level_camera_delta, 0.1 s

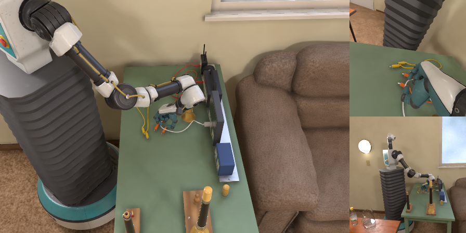R -32 1131 903, -12 96 -24, -90 0 43, 10, tips 17 29 107, 18 65 107, 6 44 74, -10 40 66, -22 39 60. Base. Camera 1922, 1 76 65, 100 -1 0

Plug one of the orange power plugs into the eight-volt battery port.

R495519489497499501499t500499500i499501500m500500501r500501500l501500500 B500500500
